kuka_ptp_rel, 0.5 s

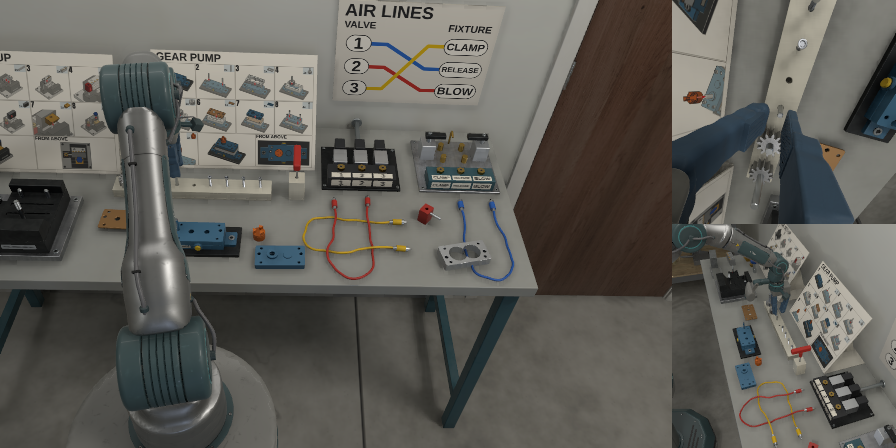R joints -28 50 77 0 53 -79, 614 310 928, 0 0 -100, -96 -30 0, 19. Torso joints 214. Camera -329 -312 1928, 66 14 -73, 27 -96 6

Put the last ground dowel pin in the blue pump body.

PTP_REL {A1 0.08, A2 2.71, A3 0.09, A4 0.01, A5 -2.81, A6 -0.09}
